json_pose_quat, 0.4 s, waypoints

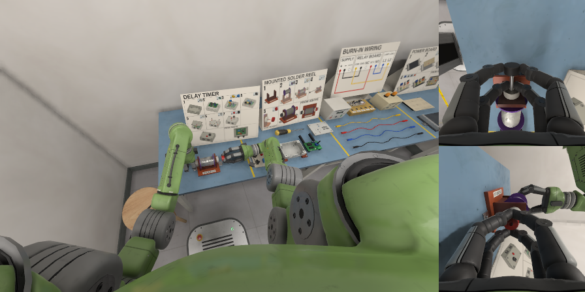R 451 -122 60, 0 99 -14, 0 14 99, 0, tips 19 -3 146, 18 4 146, -18 1 145, -18 -6 147. L 450 58 64, 0 2 -100, 100 -1 0, 22, tips 18 19 146, 18 -19 146, -18 -9 147, -18 9 146. Base. Head -13 57. Camera 101 -16 746, 53 -12 -84, -22 -98 0
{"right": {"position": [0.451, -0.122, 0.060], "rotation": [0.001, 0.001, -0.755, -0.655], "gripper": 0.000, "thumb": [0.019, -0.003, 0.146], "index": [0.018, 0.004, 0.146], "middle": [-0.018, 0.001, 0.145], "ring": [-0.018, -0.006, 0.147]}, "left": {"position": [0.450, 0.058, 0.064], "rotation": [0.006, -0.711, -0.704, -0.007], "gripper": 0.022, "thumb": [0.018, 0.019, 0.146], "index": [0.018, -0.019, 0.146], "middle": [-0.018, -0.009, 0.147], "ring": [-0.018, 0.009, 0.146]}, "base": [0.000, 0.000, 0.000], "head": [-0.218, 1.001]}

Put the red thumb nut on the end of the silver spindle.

{"right": {"position": [0.450, -0.122, 0.060], "thumb": [0.018, 0.003, 0.142], "index": [0.018, -0.008, 0.140], "middle": [-0.018, -0.007, 0.141], "ring": [-0.018, 0.007, 0.141]}, "left": {"rotation": [0.005, -0.711, -0.703, -0.006], "gripper": 0.025, "thumb": [0.018, 0.020, 0.146], "index": [0.018, -0.020, 0.146], "middle": [-0.018, -0.010, 0.147], "ring": [-0.018, 0.010, 0.146]}, "head": [-0.207, 0.999]}
